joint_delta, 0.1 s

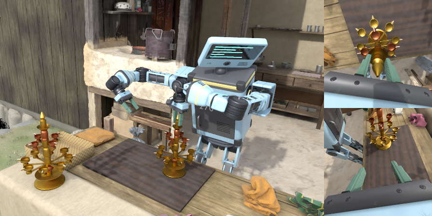R joints 91 93 -73 99 138 -89 91, 349 -429 323, -7 73 -68, 100 9 0, 68. L joints 112 -3 -80 92 94 -100 -108, 371 -102 332, 1 0 -100, -39 -92 0, 36. Torso joints 469. Base. Camera 1558 531 900, -80 -50 -34, -54 84 5

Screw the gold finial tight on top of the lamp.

R502501503501501498502500 L515497491494514504769500 T498 B500500500
